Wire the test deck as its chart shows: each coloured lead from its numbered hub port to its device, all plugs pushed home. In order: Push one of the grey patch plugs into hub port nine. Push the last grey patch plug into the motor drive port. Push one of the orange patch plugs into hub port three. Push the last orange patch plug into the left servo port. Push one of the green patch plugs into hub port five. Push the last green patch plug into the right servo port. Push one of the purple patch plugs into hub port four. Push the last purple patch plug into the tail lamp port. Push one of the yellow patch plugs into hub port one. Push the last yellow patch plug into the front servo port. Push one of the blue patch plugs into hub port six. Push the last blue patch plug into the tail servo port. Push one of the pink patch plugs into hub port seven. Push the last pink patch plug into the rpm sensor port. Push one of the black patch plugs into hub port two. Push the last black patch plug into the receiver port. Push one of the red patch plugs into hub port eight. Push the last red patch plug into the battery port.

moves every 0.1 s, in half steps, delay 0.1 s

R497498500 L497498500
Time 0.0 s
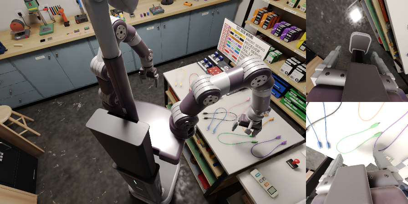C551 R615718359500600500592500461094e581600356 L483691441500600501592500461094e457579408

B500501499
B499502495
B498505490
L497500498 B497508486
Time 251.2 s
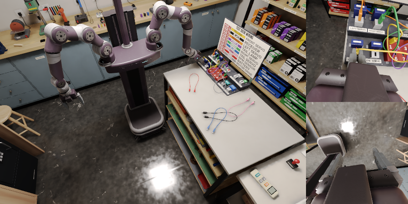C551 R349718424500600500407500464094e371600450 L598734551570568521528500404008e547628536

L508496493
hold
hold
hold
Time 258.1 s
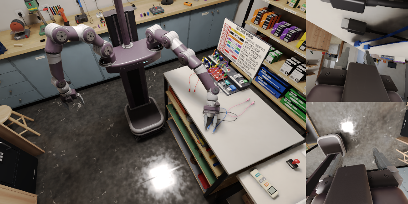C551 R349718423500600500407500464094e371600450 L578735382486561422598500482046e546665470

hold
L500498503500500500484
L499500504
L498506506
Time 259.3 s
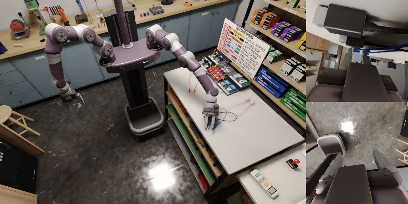C551 R349718423500600500407500464094e371600450 L578740382486562422598500482030e546669471

L500510503
L500498503
hold
hold
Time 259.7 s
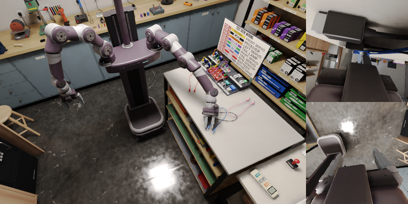C551 R349718423500600500407500464094e371600450 L578741382486561422598500482030e545671471

hold
hold
hold
L499498502500500500470
hold
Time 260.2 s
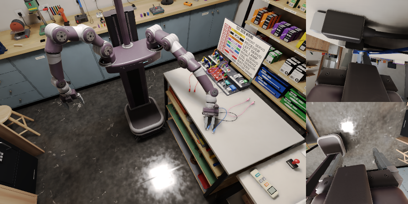C551 R349718423500600500407500464094e371600450 L578741382486561422598500482027e546671471

hold
hold
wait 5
L502482501
L502460501501498496500
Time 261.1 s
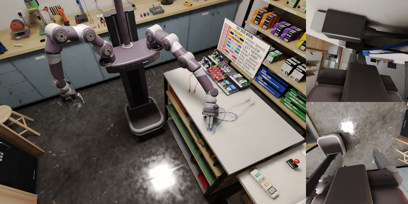C551 R349718423500600500407500464094e371600450 L578741382486562422598500482008e545671471

L505432506503498490500
L509412515506500482500
L519400527509500472500
L529402538512498461500
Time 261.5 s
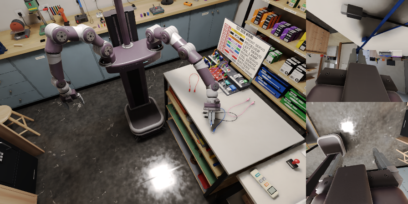C551 R349718423500600500407500464094e371600450 L580726384494564424598490484008e545654470

L535406542514498455500
L539410545514498453500
L542412547515498448500
L544414551516496447500
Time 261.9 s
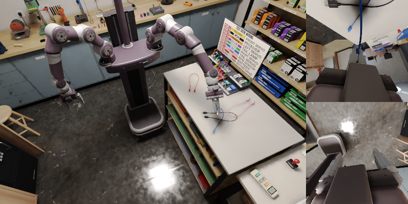C551 R349718423500600500407500464094e371600450 L588706393518569430590460484008e540630475

L544414551517496445500
L543416549519496446500
L542414547519496446500
L541408545517498445500
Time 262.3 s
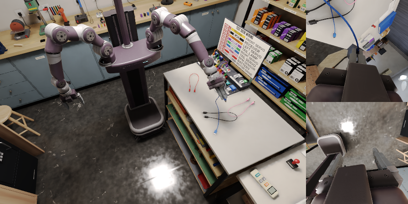C551 R349718423500600500407500464094e371600450 L597688403547564439568430479008e532616482

L537404541516498447500
L533398538515498448500
L528394532515498454500
L525388527515500458500
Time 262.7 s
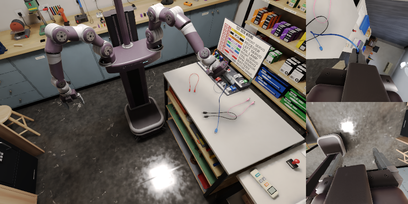C551 R349718423500600500407500464094e371600450 L604667412569549446538413469008e526607488

L517384518511500466500
L510380510509502472500
L505380504507502480500
L504386501507504488500
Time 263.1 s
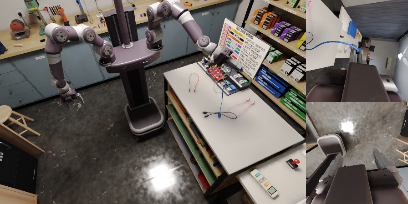C551 R349718423500600500407500464094e371600450 L607642415579536449516409461008e522596493

L498402503506504495500
L493420510506504499500
L487444513504504501500
L486470515503502502500
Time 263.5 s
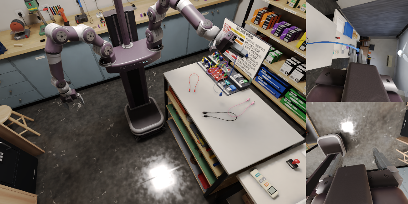C551 R349718423500600500407500464094e371600450 L605623415578535449512411457008e519585496

L491488511
hold
hold
L500498503
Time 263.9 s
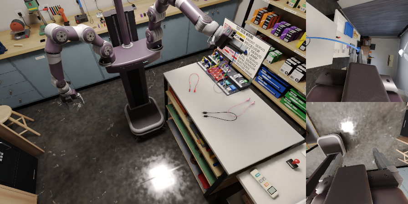C551 R349718423500600500407500464094e371600450 L604620417578537449513411456008e517582498

hold
hold
hold
hold
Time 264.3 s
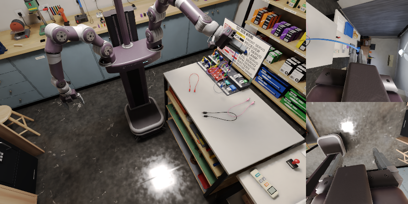C551 R349718423500600500407500464094e371600450 L604620417578537449513411456008e517582498

hold
hold
hold
hold
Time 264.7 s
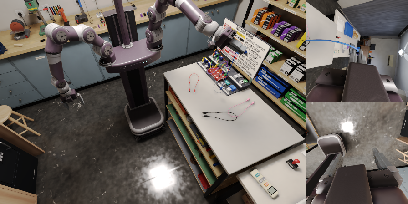C551 R349718423500600500407500464094e371600450 L604620417578537449513411456008e517582498

hold
hold
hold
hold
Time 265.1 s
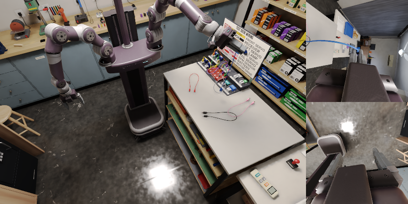C551 R349718423500600500407500464094e371600450 L604620417578537449513411456008e517582498

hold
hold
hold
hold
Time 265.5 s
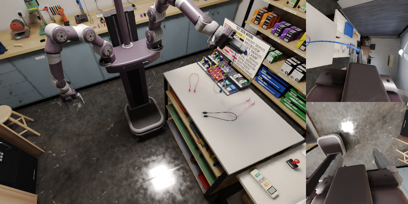C551 R349718423500600500407500464094e371600450 L604620417578537449513411456008e517582498

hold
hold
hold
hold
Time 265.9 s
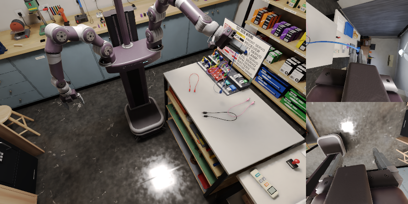C551 R349718423500600500407500464094e371600450 L604620417578537449513411456008e517582498

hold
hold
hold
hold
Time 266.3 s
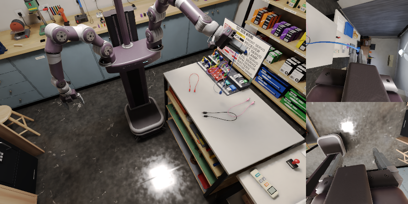C551 R349718423500600500407500464094e371600450 L604620417578537449513411456008e517582498

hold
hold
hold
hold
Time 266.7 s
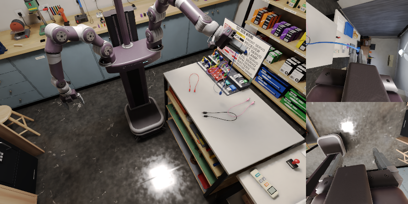C551 R349718423500600500407500464094e371600450 L604620417578537449513411456008e517582498

L484508518503502502500
L463520535506502505500
L442532556510502507500
L430548567514504511500
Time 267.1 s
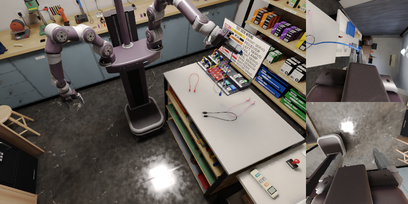C551 R349718423500600500407500464094e371600450 L598623421576540449514413453008e514581501

L438570571519504515500
L456590567525502517500
L482604562528500516500
L503608558530498513500
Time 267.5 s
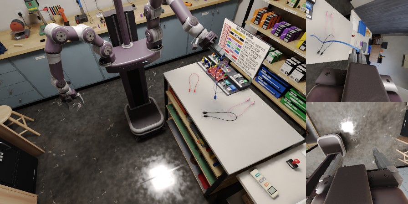C551 R349718423500600500407500464094e371600450 L586639435571554454521422441008e508578510

L517604566534498511500
L524590577537498511500
L527582586538496509500
L529574590538496507500
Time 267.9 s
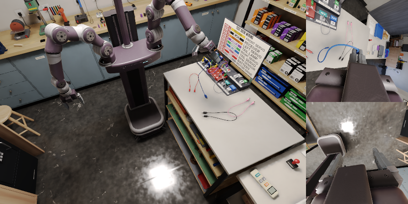C551 R349718423500600500407500464094e371600450 L590660449566569470528441424008e513579507

L529570593538496507500
L531566594539496505500
L532562596539496505500
L532562596539496505500
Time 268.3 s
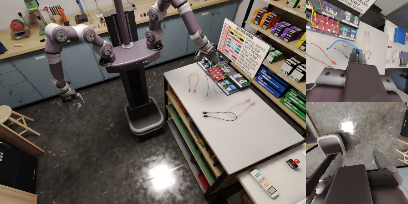C551 R349718423500600500407500464094e371600450 L596676469562578493532467411008e521582504

L533562598536496505500
L534562597532496504500
L532564596528496504500
L532566593522498501500
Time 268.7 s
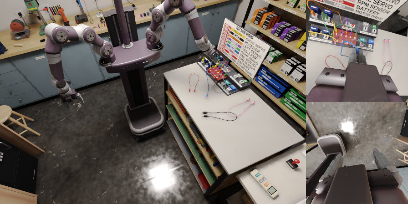C551 R349718423500600500407500464094e371600450 L603690490558580515535492407008e532588502

L530568589513498500500
L528574585507500498500
L524580574
L521586564
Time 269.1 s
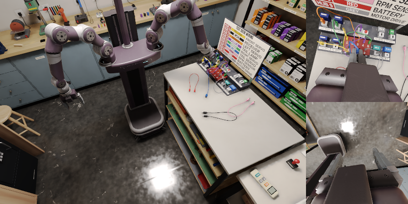C551 R349718423500600500407500464094e371600450 L609706508557579523536501407008e544598506

L517586551
L512578537
L509556522
L505536514
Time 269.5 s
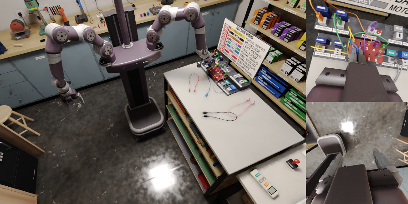C551 R350718423500600500407500464094e371600450 L612724518557579523536501407008e554613510

L501516506
L499504502
hold
hold
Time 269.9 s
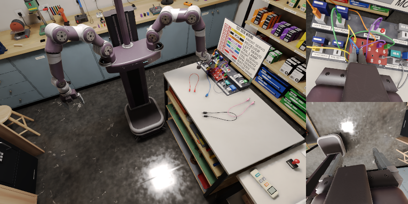C551 R349718423500600500407500464094e371600450 L613727519558578523536500407008e556617511

hold
hold
hold
L500504497499500502500
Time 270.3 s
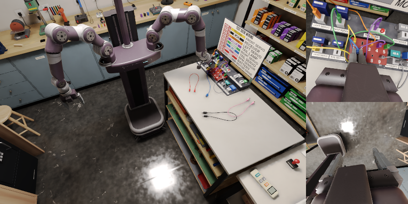C551 R349718423500600500407500464094e371600450 L613727519558578523536500407008e556617511

L499510494
L499516494497500500500
L498522499
L499524502
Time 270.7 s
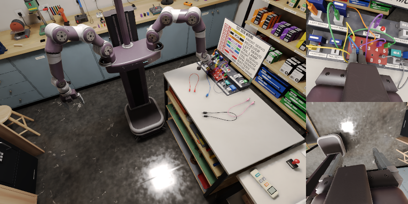C551 R349718423500600500407500464094e371600450 L613730518557579522536499407008e557619510

L499526502
L500524500
L500518500
hold
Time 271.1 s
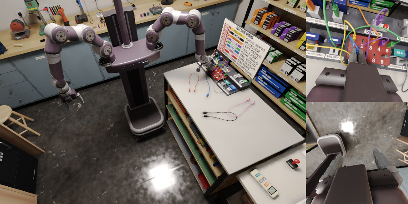C551 R349718423500600500407500464094e371600450 L613733518558578522536499407008e558623510

L500512500
L500516500
hold
L500518500
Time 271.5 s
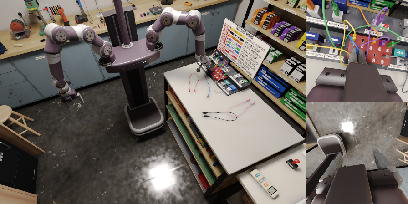C551 R349718424500600500407500464094e371600450 L613733518559578522536499407008e558624510

L500520500
hold
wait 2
L500514500
L500502500
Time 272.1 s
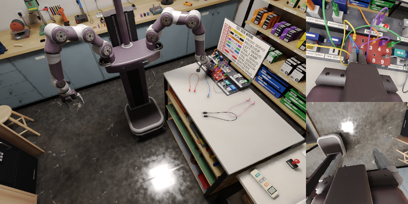C551 R349718424500600500407500464094e371600450 L613733518559578522536499407008e558624510

L500496500
hold
L500498500
hold
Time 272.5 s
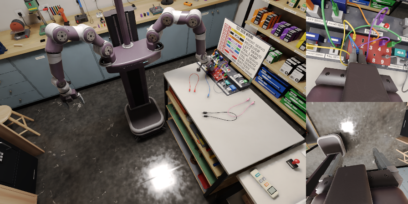C551 R350717423500600500407500464094e371600450 L613733518557579522536500407008e558622510

hold
hold
L500498500500500500510
L500498500500500500508
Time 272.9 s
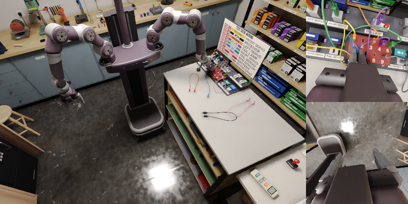C551 R349717423500600500407500464094e371600450 L613733518557579522536500407009e558623510

hold
hold
hold
hold
L496492499
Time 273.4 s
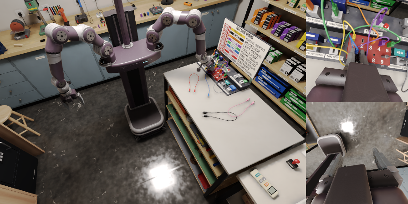C551 R349718423500600500407500464094e371600450 L613733518557579522536500407016e558622510

L485472496
L472448491
L458424483
L449412471500504500500
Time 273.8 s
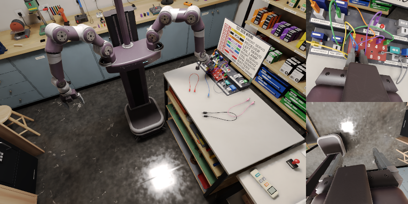C551 R350718423500600500407500464094e371600450 L609725516557579522536499407016e555617510

L443416456497516500500
L443432443496530502500
L447448434495542504500
L451460429495550506500
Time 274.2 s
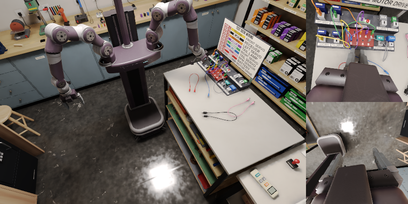C551 R349718423500600500407500464094e371600450 L597709505560579511521497402016e541600508

L454468429495556509500
L458472430498558509500
L457474429500556507500
L457476429501554508500
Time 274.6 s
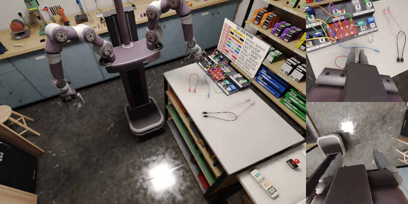C551 R349718423500600500407500464094e371600450 L587702490555582486481496402016e530593510

L455476427504552508500
L455476427506548505500
L457476431506540505500
L462480438505532504500
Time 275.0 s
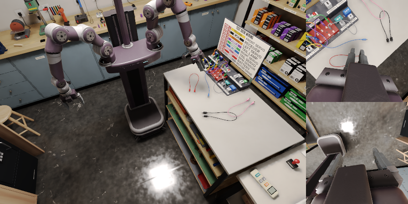C551 R349718423500600500407500464094e371600450 L578697475544585472448499415016e522590510

L471488452503520502500
L480494470502510501500
hold
L495498496500502500500
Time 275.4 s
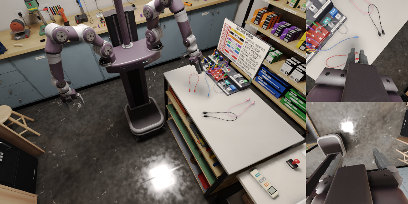C551 R349718423500600500407500464094e371600450 L573694466539587469438500422016e519588508

hold
hold
L510508493500490507530
L525516484499476514500
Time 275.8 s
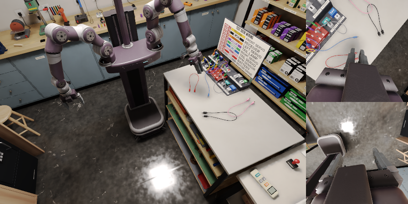C551 R349718423500600500407500464094e371600450 L573694466539587469438500421016e519588508

L536522480499460524500
L540524478497446533500
L537522478496442538500
L533522480493440538500
